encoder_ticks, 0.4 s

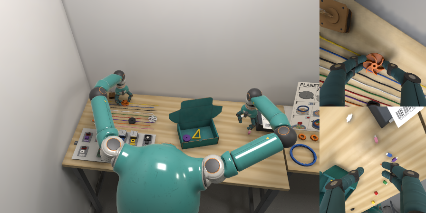R joints 118 87 -107 98 -71 79 -33, 471 -383 148, -1 -1 -100, -48 -88 1, 40, tips 0 -29 145, 12 28 147, -12 28 147. L joints 104 59 -119 54 -53 65 -53, 598 404 19, -1 -1 -100, 52 -85 0, 40, tips 0 31 146, 12 -22 147, -12 -30 147. Torso joints 460. Base. Camera -544 -172 1406, 63 18 -76, 23 -97 -3
3392,3042,831,3160,1241,2944,1678,40,0,-29,145,12,28,147,-12,28,147,3235,2718,690,2664,1444,2788,1441,40,0,31,146,12,-22,147,-12,-30,147,460,0,0,2048

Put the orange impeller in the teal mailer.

3392,3042,831,3160,1241,2944,1678,40,0,-29,145,12,28,147,-12,29,147,3235,2718,690,2664,1444,2788,1440,36,0,31,146,12,-14,147,-12,-31,147,460,0,0,2048
